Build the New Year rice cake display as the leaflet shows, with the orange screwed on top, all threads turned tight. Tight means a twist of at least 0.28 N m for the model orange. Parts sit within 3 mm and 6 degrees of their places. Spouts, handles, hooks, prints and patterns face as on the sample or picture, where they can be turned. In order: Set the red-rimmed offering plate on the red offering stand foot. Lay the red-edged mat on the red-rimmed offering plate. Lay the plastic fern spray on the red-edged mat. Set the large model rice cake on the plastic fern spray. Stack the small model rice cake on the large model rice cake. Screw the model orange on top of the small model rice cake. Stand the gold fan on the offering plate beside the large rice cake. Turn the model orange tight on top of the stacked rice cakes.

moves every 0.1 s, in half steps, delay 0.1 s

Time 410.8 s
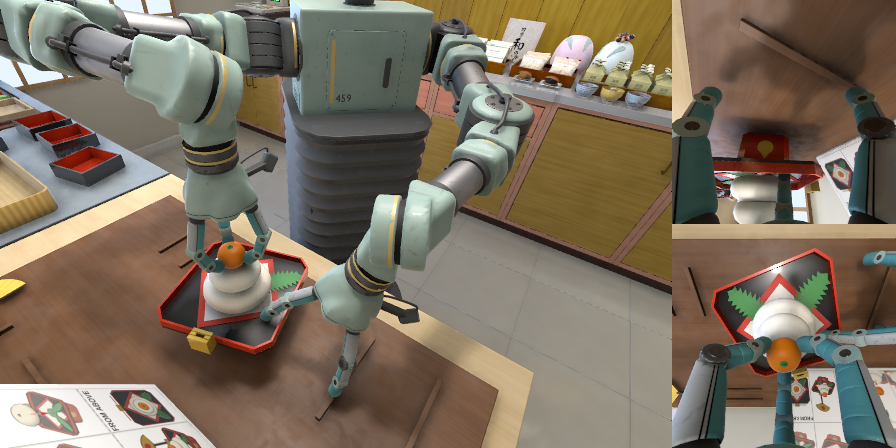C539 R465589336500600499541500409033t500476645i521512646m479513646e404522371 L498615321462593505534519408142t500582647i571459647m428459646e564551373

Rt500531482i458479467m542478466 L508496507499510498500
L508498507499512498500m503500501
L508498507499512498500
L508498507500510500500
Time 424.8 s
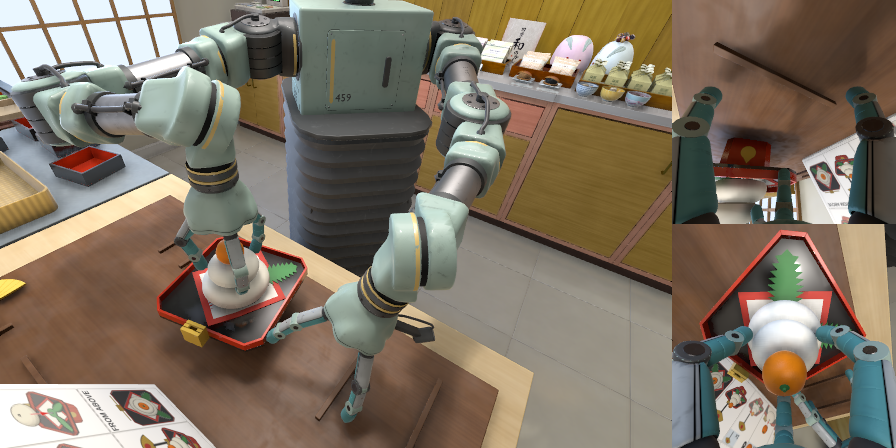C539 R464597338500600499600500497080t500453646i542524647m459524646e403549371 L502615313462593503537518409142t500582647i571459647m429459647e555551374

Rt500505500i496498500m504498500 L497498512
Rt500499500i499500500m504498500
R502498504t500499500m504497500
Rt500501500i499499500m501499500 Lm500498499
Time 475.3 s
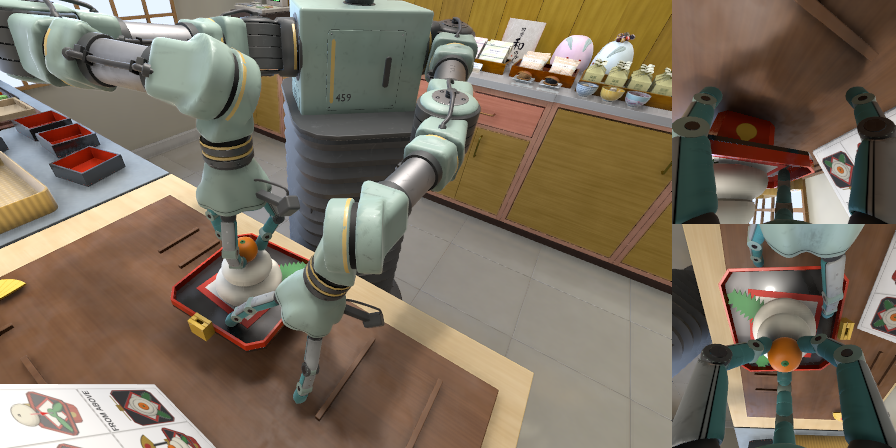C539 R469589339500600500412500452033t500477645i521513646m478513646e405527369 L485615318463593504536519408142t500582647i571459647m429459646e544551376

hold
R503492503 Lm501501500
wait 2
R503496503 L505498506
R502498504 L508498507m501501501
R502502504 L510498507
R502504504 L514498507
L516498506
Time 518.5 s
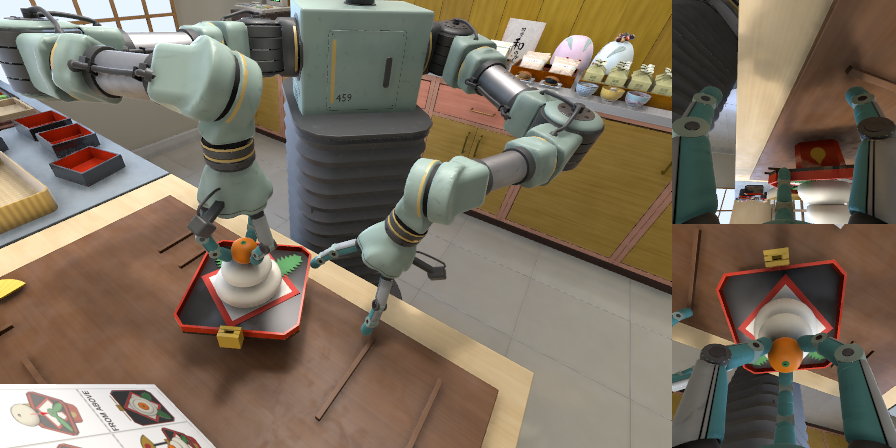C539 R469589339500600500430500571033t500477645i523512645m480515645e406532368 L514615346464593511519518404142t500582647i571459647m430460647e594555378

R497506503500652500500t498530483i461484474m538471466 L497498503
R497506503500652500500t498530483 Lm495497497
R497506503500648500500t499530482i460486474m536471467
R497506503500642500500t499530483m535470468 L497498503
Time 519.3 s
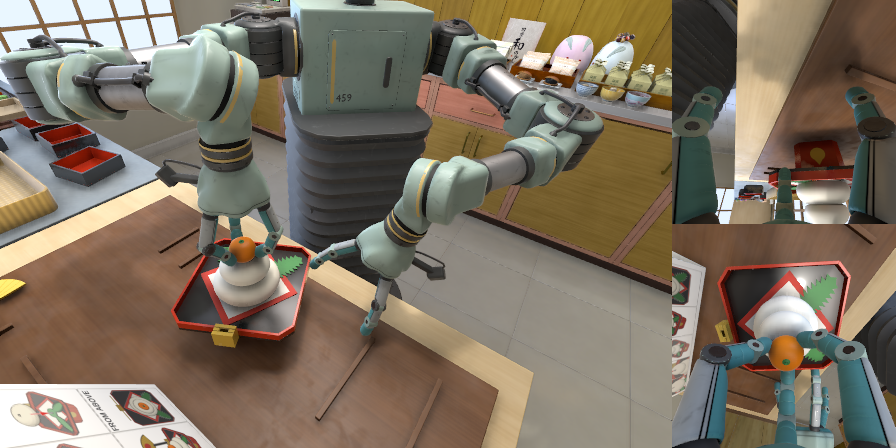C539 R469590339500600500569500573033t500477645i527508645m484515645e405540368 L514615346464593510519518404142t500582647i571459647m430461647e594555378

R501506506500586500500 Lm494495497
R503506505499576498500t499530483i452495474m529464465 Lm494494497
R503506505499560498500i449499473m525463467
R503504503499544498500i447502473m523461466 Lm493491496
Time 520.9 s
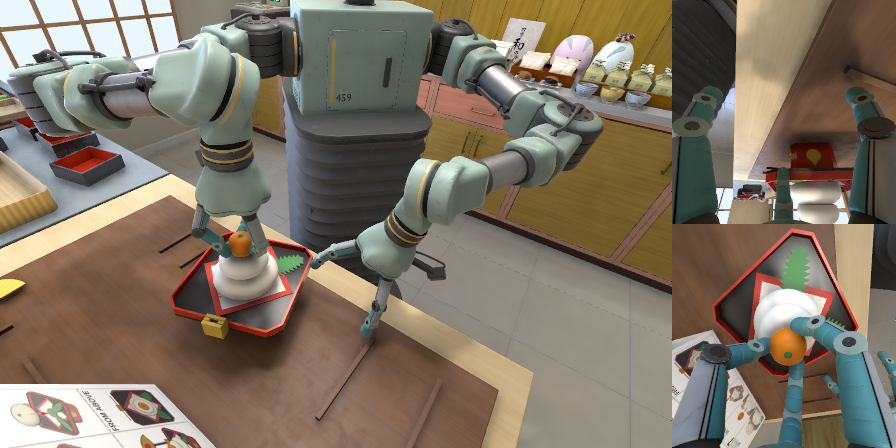C539 R468590340499600500599501516036t500477644i537495643m499518641e406545367 L514615346464593510520518404142t500582647i571459647m431459647e594555378

R503500505501478497500t500499500i501500500m499500500 L502498504
R501498506499466498500t500498500i502501500m498501500 L504498500m487491493
R500498509499458498500t500497500i502501500m497501500 L507496497m487493493
R498496510499454498500t500497500i502501500m497502500 L509496496
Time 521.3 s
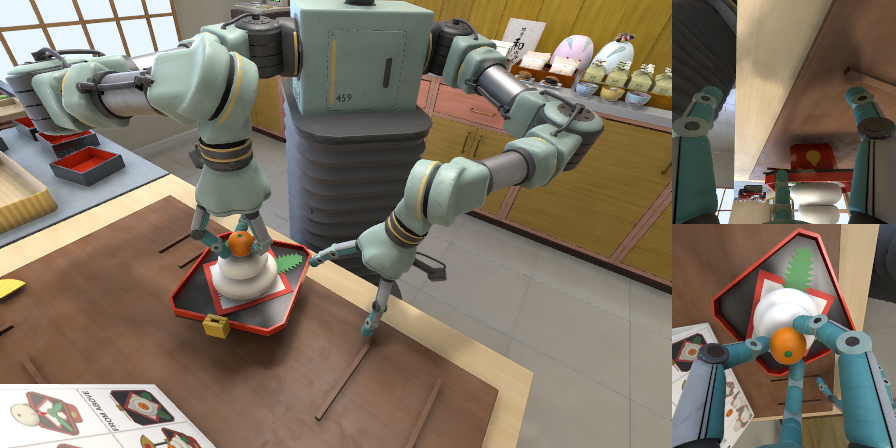C539 R468590340500600500596500529041t500474645i540497644m497520641e406544368 L514616345464593511520518404142t500582647i571459647m427454645e594555378

R498494510500454500500t500491501i500511502m480504503 L510496498m493499496
R498492510500458500500t500491501i496516502m479502504 Lm497501499
R498492510500460500500t500495501i494512502m480498504 Lm500503501
R498492510500464500500i492509501m488496502 Lm507506505
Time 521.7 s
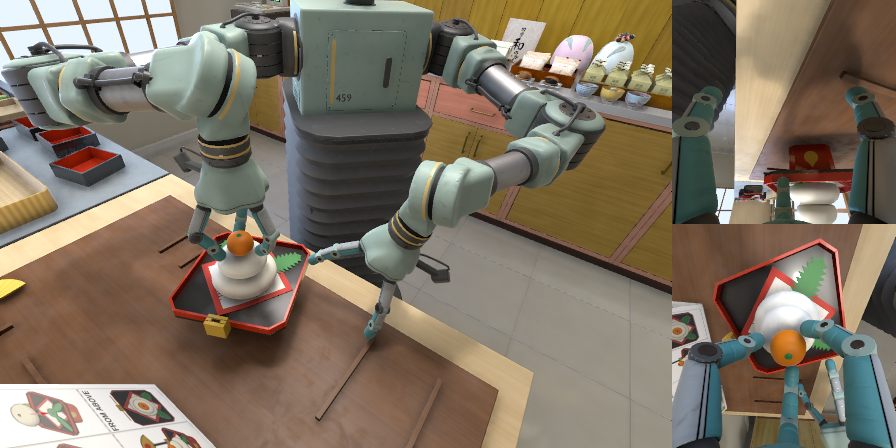C539 R468589341500600500585500552053t500465646i538509646m480521645e405543369 L515615345464593511519518404142t500582647i571459647m419452641e595554378

R499492507500468500500i494506500 L503498501m509506505
R501492506500474500500i495505500 Lm508505504
R501494506500480500500
Rm499500500 Lm502501501
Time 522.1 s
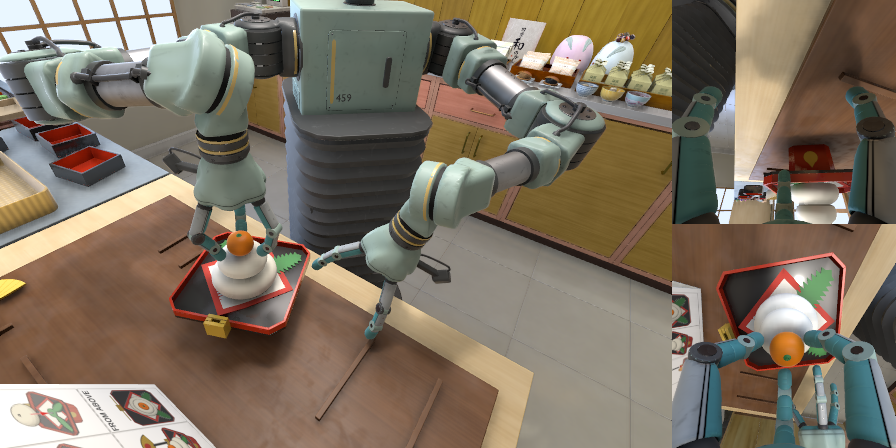C539 R467588342500600500575500566053t500466646i531516646m471518646e404541369 L515615344464593511519518404142t500582647i571459647m427458646e595554378

hold
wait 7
R502500504
hold
hold
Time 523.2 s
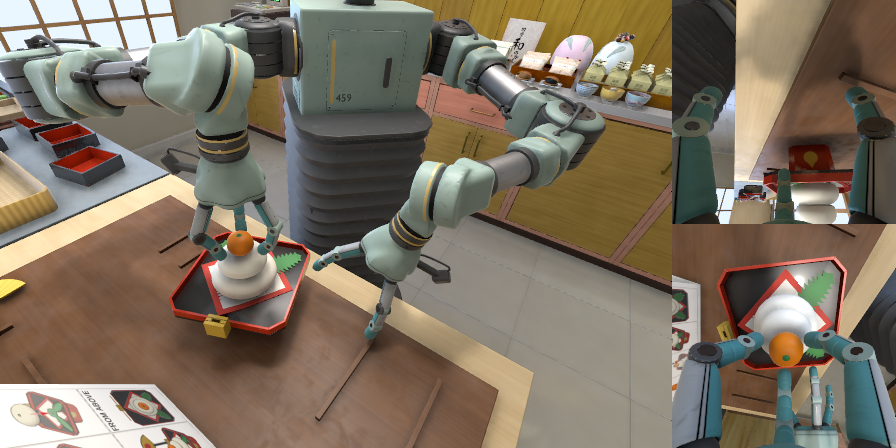C539 R467588342500600500573500569053t500466646i530517646m471518646e404541369 L515615344464593511519518404142t500582647i571459647m429459647e595554378

hold
hold
R499498503498486501500 L499498503500504500500
R498496505499468503500 L495498503500506500500
R496496506499438503500 L491498504500506500500
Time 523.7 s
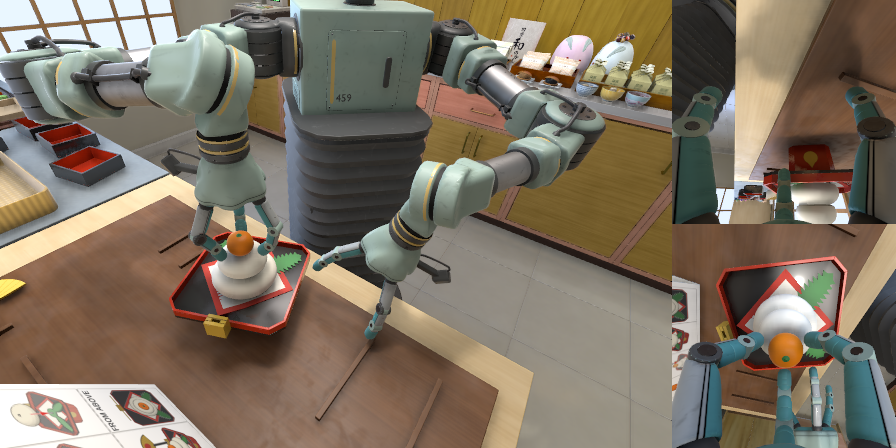C539 R467589342500600500572500570053t500466646i530517646m471518646e404541369 L515615344464593511519518404142t500582647i571459647m429459647e595554378

R494496507501412502500 L492498506
R496496506500386500500
R498496505500368500500
R501496502500358500500
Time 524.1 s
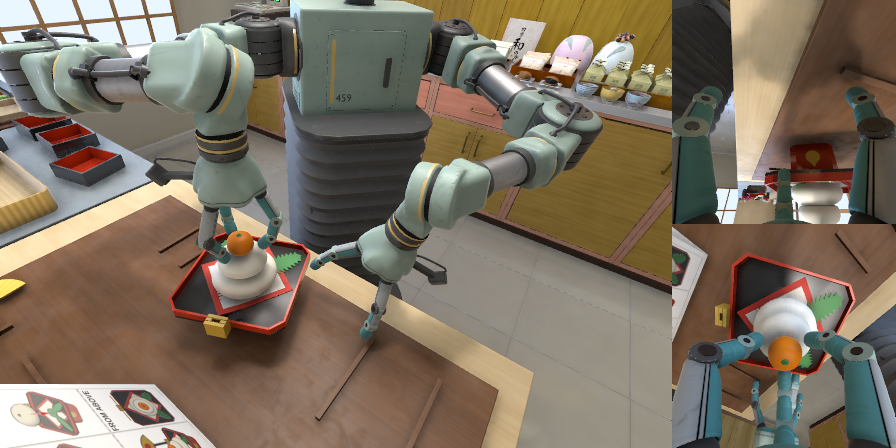C539 R466589343499600500537500593053t500466646i530517646m471518646e403538370 L514615345465593512517519403142t500582647i571459647m429459647e593554377

R501498502501356502500
R501498502501356502500
R502498504501354502500
R502496504500354500500
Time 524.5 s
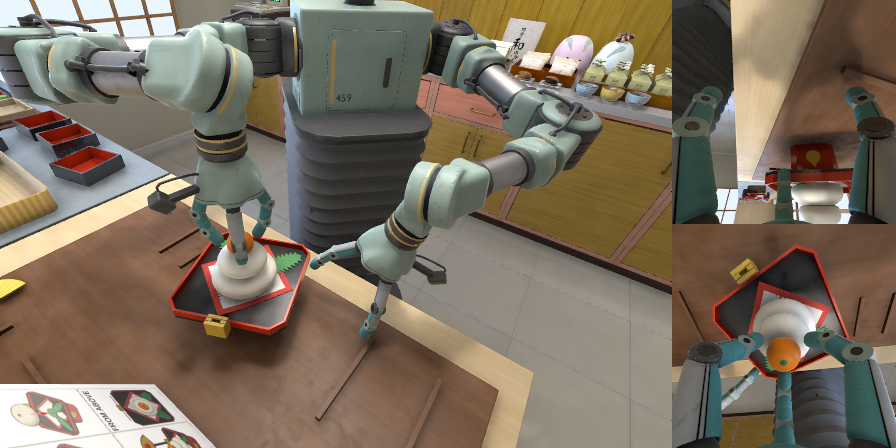C539 R466589343499600500460500592053t500466646i530517646m471518646e402535371 L514616345465593512517519403142t500582647i571459647m429459647e593554377

R502496504500354500500
R503496501500354500500
R501498502501354502500
R501498502501354502500
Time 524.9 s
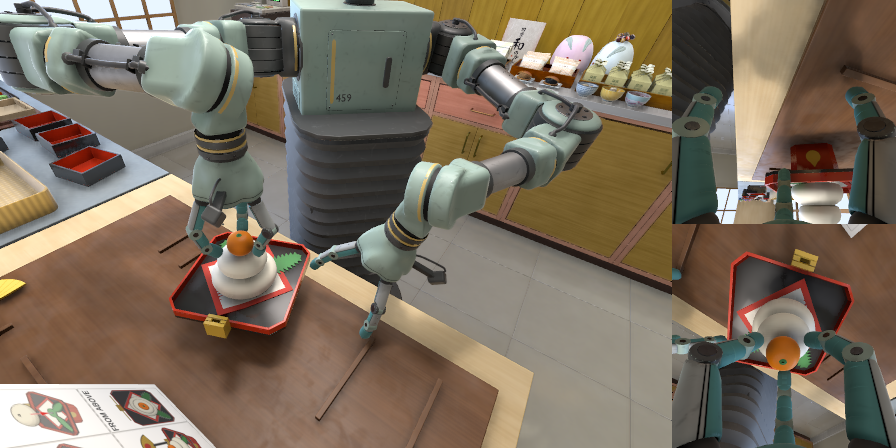C539 R466589343500600500406500534053t500466646i530517646m471518646e402531371 L514616345465593512517519403142t500582647i571459647m429459647e593554377

R502496504501354502500 L502496504
R502496504500354500500
R502496504500354500500
R502498504500354500500
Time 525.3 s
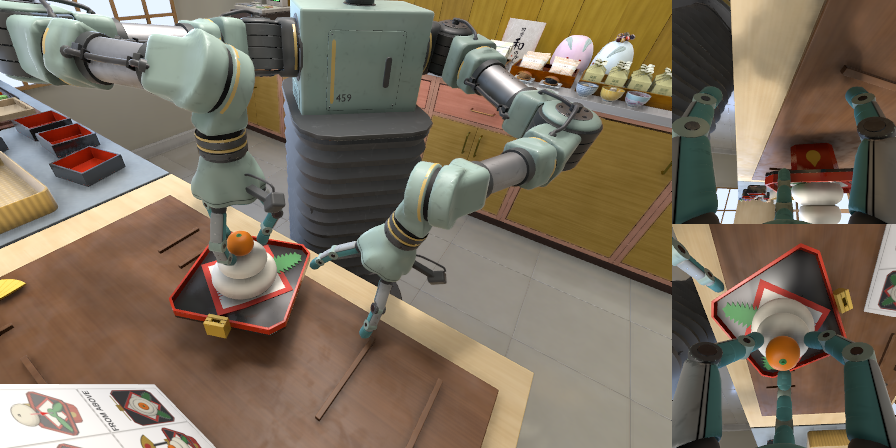C539 R466589343499600500411499455053t500466646i530517646m471518646e402528372 L514615345465593512517519403142t500582647i571459647m429459647e593554377

R501498502501356502500
R501496502501364502500
R503496501501376502500
R502496504501398502500
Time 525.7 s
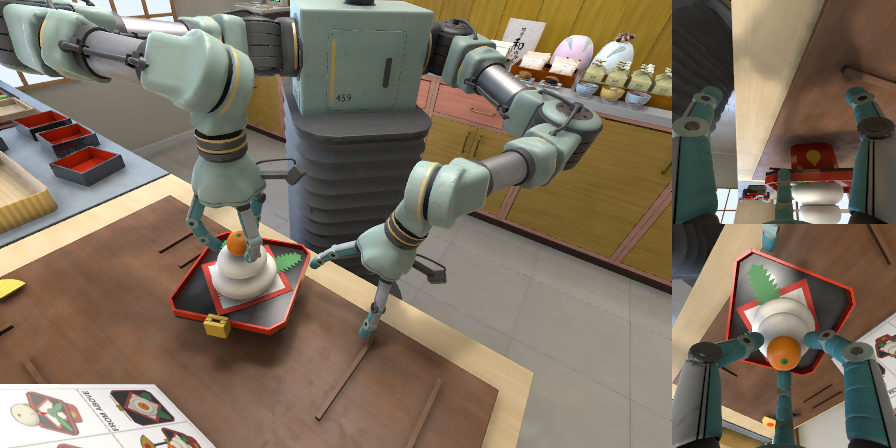C539 R466589343500600500470499405053t500466646i530517646m471518646e403525372 L514615345465593512517519403142t500582647i571459647m429459647e593554377

R503496503500420500500
R502498504500450500500
hold
hold
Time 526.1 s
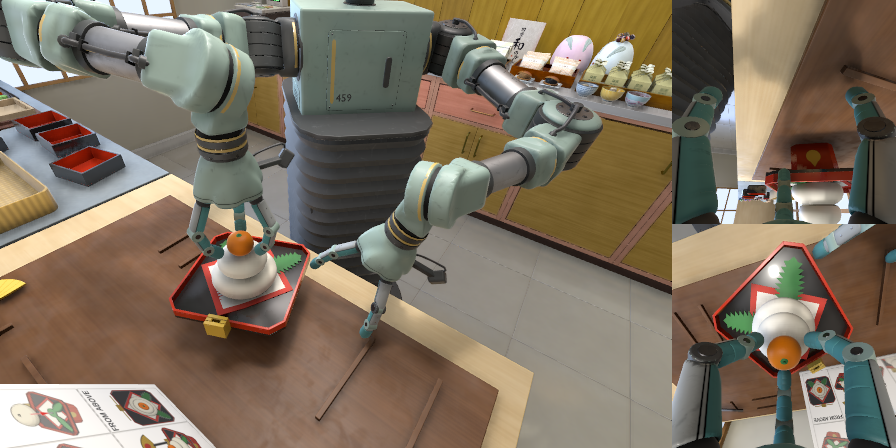C539 R466589343500600500520500402053t500466646i530517646m471518646e403523372 L514615345465593512517519403142t500582647i571459647m429459647e593554377

hold
hold
Rt500503500i497498500m502498500
R503496503t500504500i496498500m503498500
Ri496498500
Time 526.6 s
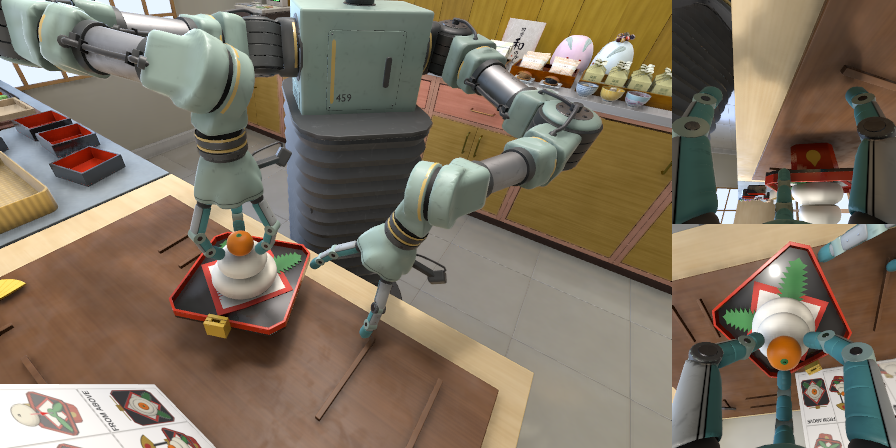C539 R466589343500600500523500403050t500467646i529516646m471517646e403523372 L514615345465593512517519403142t500582647i571459647m429459647e593554377

Rt500504500i496498500m503498500
Rt500504500i496498500m503498500
Ri496498500
Rt500504500i496498500m503498500 L499498503
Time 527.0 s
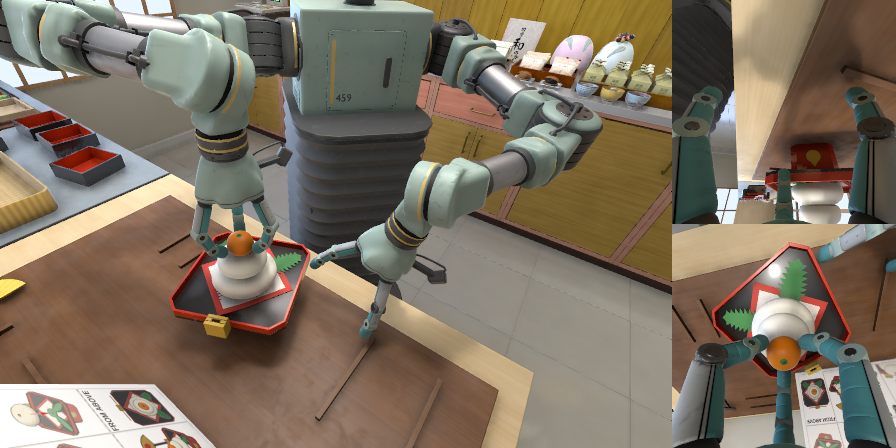C539 R467589343500600500523500403041t500472646i524514646m475515646e403523372 L514615345465593512517519403142t500582647i571459647m429459647e593554377

Rt500499500i499499500m503498500 L495498504
Ri501500500 L494498505
Rt500506498i492495497m507496498 L494498505
Rt500520492i476486487m522487488
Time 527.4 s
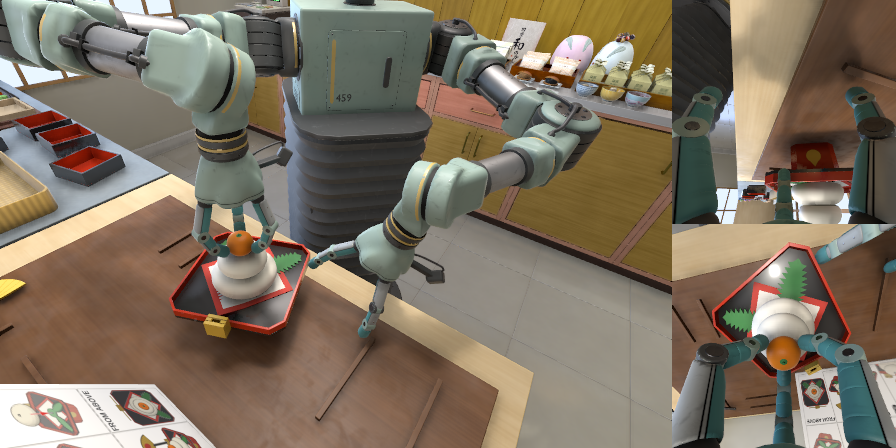C539 R467589343500600500523500403039t500471646i524513647m477513646e403523372 L513615345465593512517519403142t500582647i571459647m429459647e593554377

Rt500531485i464479475m534480476
Rt500526487i468482479m530483480
Rt500524488i470483481m528484482
hold
Rm528483482
R502500504
R502506504 L501498502
R502510504500504500500 L499498503
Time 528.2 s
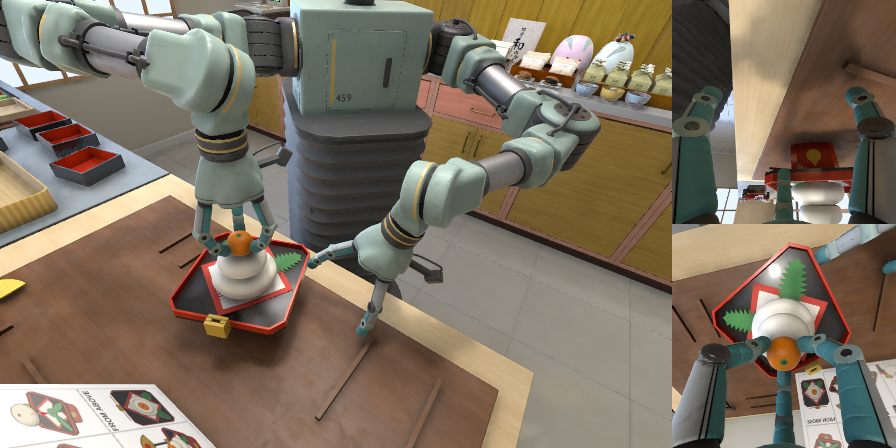C539 R467589343500600500523500403034t500475646i521512646m479513645e403523372 L513615345465593512517519403142t500582647i571459647m429459647e592554377

R501508502500510500500t500525487i469481479m530482480 Lm500499499
R501508502500520500500t500528485i465479475m534480476 L497498503
R501508502500532500500t500531482i462478470m536478472 Lm499499499
R501508502500542500500t500532481i460478468m537477470 L496498502
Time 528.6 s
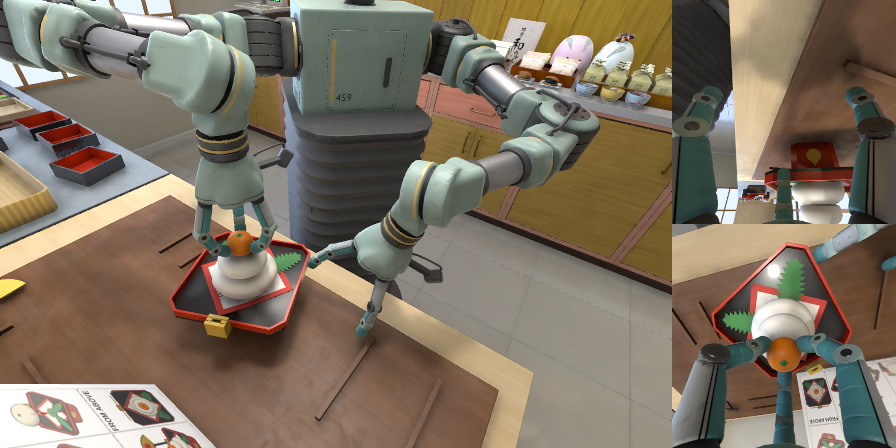C539 R467589343500600499519499402034t500475645i522512646m479514645e403523372 L512615346464593512517519403142t500582647i571459647m430460647e592554377

R501506502500548500500m536476471
R502506504500548500500i458481469m534474472 Lm497498499
R503506503500546500500i457483469m531473473 L497500503
R503506503500536500500i455485469m529471474 L495500504m495497498
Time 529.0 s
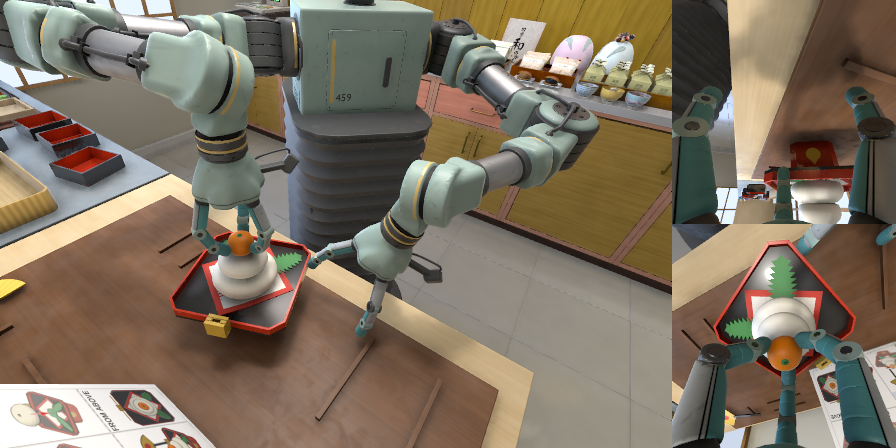C539 R466589343500600499497499400033t500476645i525507646m484517644e403525372 L512615345464593512517519403142t500582647i571459647m432460647e592554377

Ri453487468m527469474 Lm494497498
Lm493497498
Ri452490468m525466474 Lm492496497
Lm491496496
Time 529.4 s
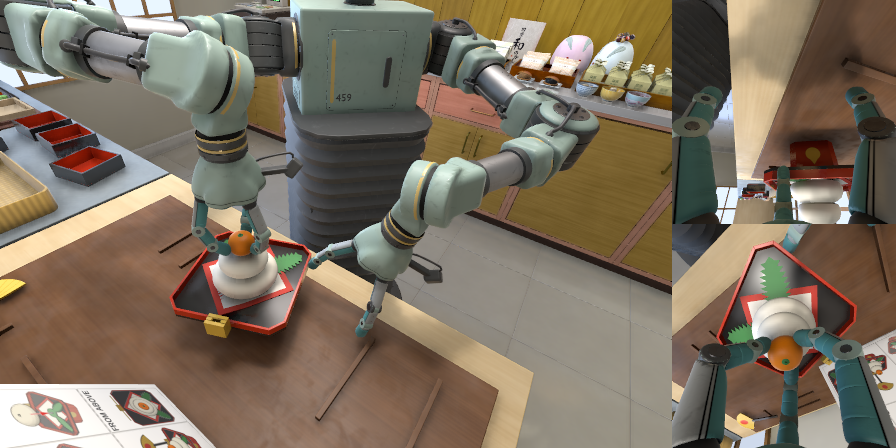C539 R466589343500600499483499401033t500476645i526505645m486519644e402525372 L512615345464592512517519403142t500582647i571459647m433460648e592555377

Rt501532482i451492468m525464473 Lm490496496
R503506501501504502500t501525487i458490475m523471479 Lm490496495
R503502501501488502500t500509497i486496496m509491496 L502500504m489495495
R504500500501470502500t500499500i500500501m500501500 L506500504m488495495
R505498502501460502500t500498500i501501500m498501500 L511500504m488495495
R505496502501458502500t500498500i502501500m498501500 L512498503m489496495
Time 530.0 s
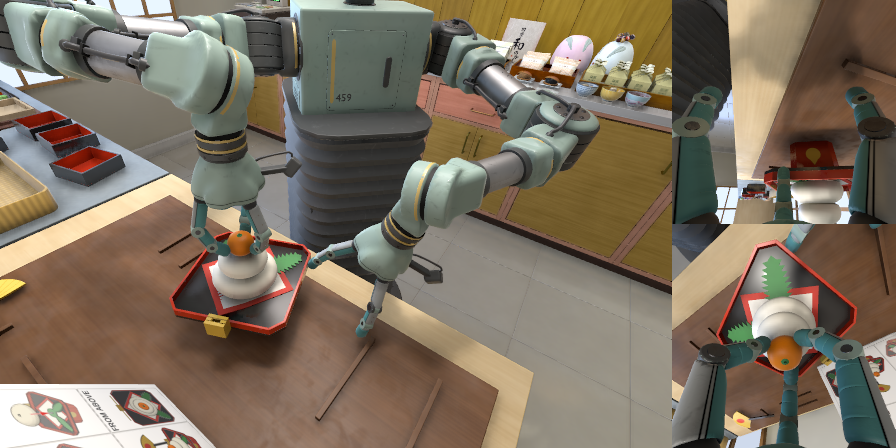C539 R466589343500600499489499401036t500474645i527506646m485519644e402525372 L512615345464593512517519403142t500582647i571459647m431459647e592555377

R503494503500466500500t500497500i504502500m498502500 L513496505
R502494504500474500500t500487500i510510500m486504501 L510496508m495498496
Rt500475501i515515501m474510501 L508496507m498499498
R500496504500492500500t500479500i514515500m476506501 Lm504501501
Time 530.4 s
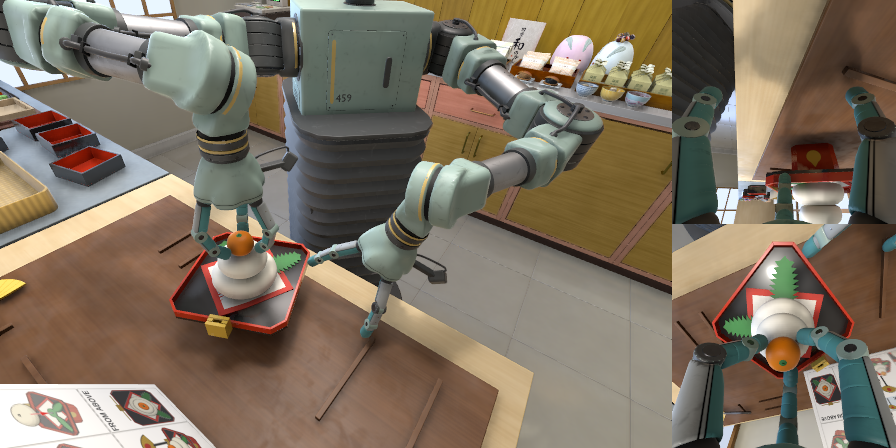C539 R467589343500600499510499401046t500468646i531509646m480521645e403524372 L514616346465593512517519403142t500582647i571459647m421456643e594554378

R501496502500490500500t500488500i509511500m484503500 Lm507503503
R501496502500486500500t500497500m494499500
R501498502500478500500 Lm504502502
R502498504500474500500m499499501
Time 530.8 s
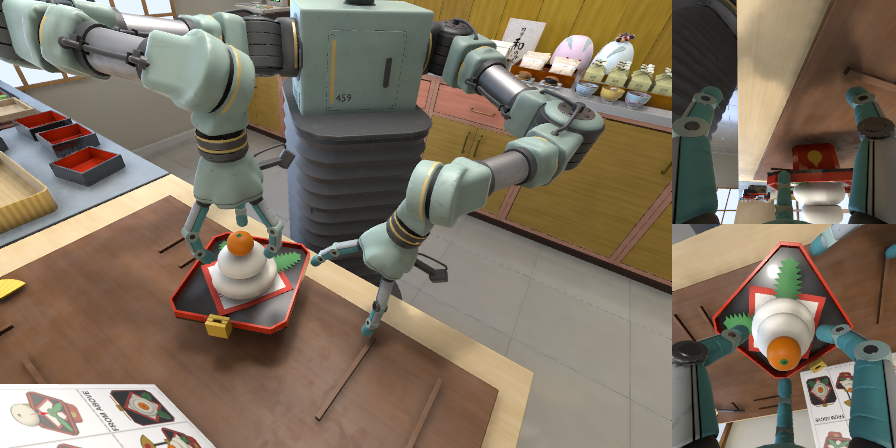C539 R466589343500600499517500401086t500448646i544524646m456526646e403524372 L515615346465593512516519403142t500582647i571459647m427458645e594554378

R502498504500472500500 Lm501500501
R503496503500472500500 Lm501500501
R503496501500478500500
R503498501500484500500
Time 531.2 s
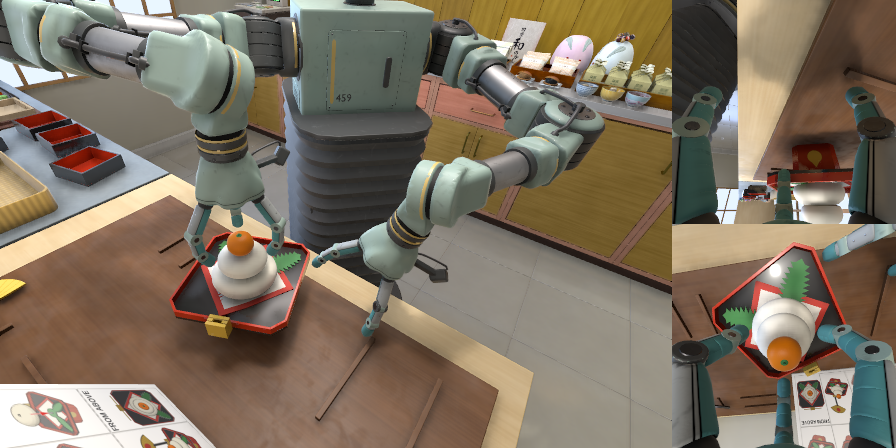C539 R466589343500600500531500405087t500448646i544525646m455526647e403523372 L515615346465593512517519403142t500582647i571459647m428459646e594554378

R501502502
R502506504
R502512504
R502516504
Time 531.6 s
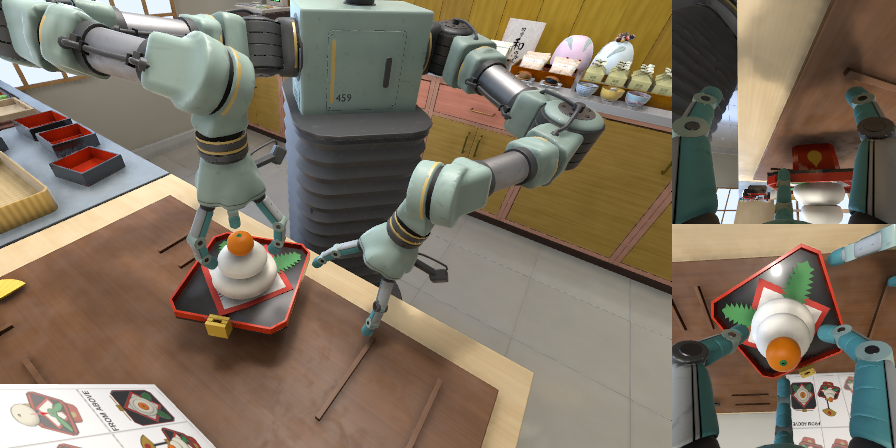C539 R467589343500600500537500407087t500448646i544525646m455526647e403523372 L515615346465593512517519403142t500582647i571459647m429459647e594554378

R501520502
R501520502
R501520502e506502495
R502518504e506502495
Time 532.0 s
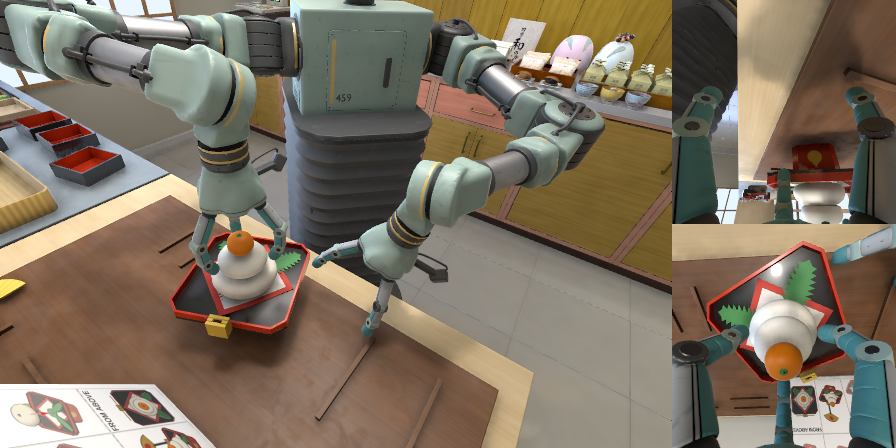C539 R467593343500600500537500407087t500448646i544525646m455526647e403525372 L515615346465593512517519403142t500582647i571459647m429459647e594554378

R502516504e506502495
R502512504e504510494
Le496508500
R501502502
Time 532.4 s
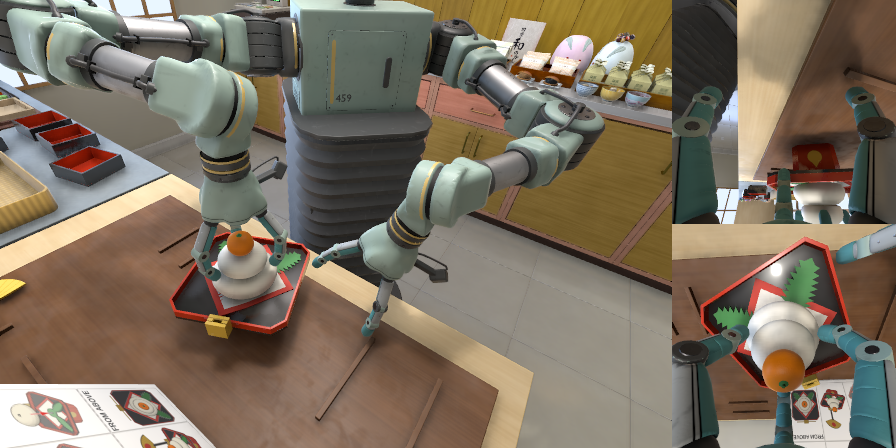C539 R467596343500600500537500407087t500448646i544525646m455526647e403525371 L515615346465593512517519403142t500582647i571459647m429459647e594554378

hold
hold
hold
R500496504t500504500i496498500m504498500 L499496507
Rt500505500i495498500 L498498510
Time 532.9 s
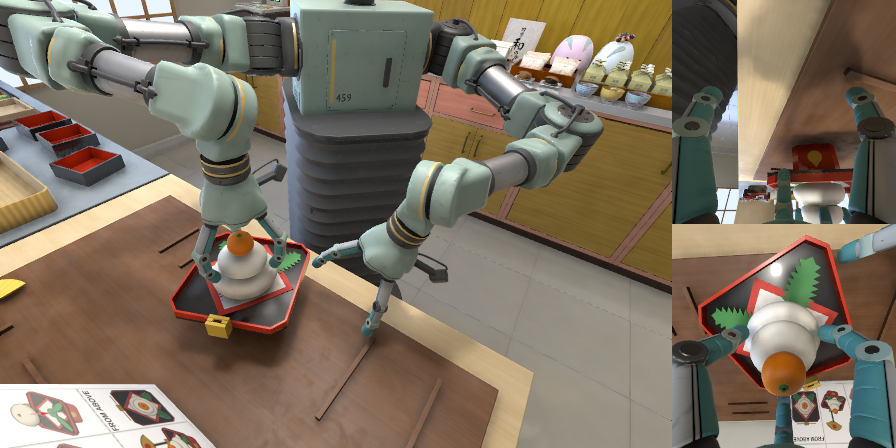C539 R467597343500600500537500407087t500448646i544525646m455526647e403526371 L515615346465593512517519403142t500582647i571459647m429459647e594555378

Rt500505500m504498500
R500498504t500505500i496498500m504498500
Rt500505500i496497500m504497500
Rt500505500i496497500m504497500
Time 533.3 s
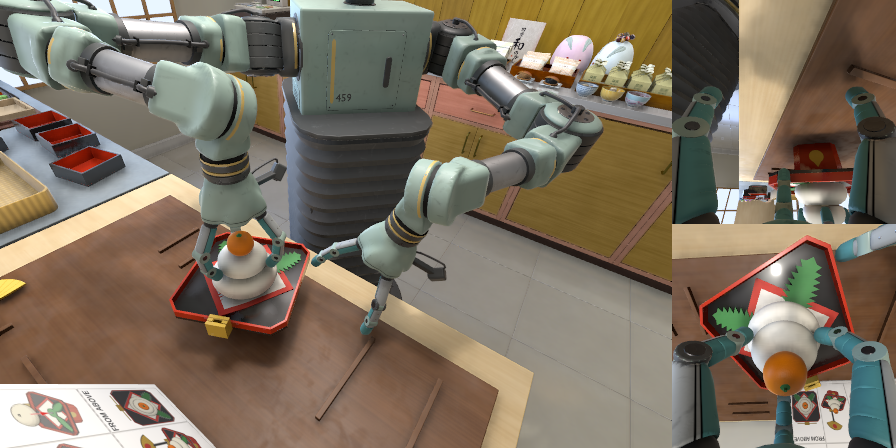C539 R466597343500600500537500407077t500454646i540523646m460523647e403526372 L514616347465593512516518403142t500582647i571459647m429459647e594555378

Rt500499500i501500500m501500500 L499496503
Rt500512498i485491497m515491496 L495496504
Rt500524493i470483489m530483489 L493496503
Rt500533489i460477481m540477481 L493496503
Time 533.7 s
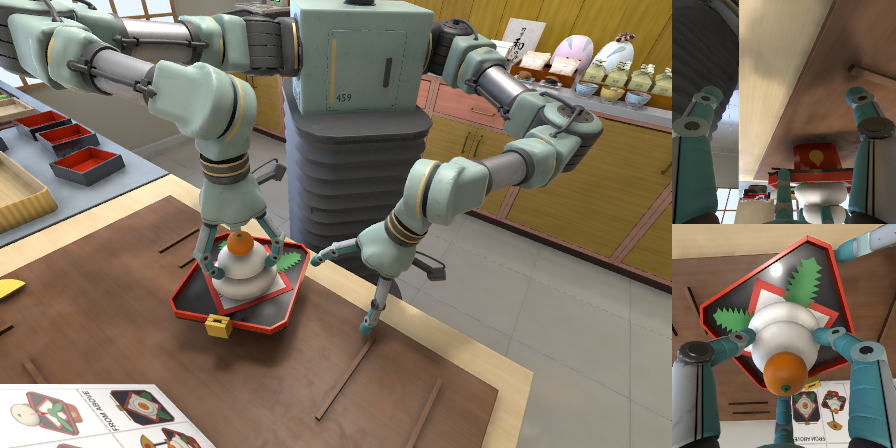C539 R466597343500600500537500407071t500457646i538522646m462522647e403526372 L514616347465593512517519403142t500582647i571459647m429459647e594555378

L495498504
hold
hold
hold
hold
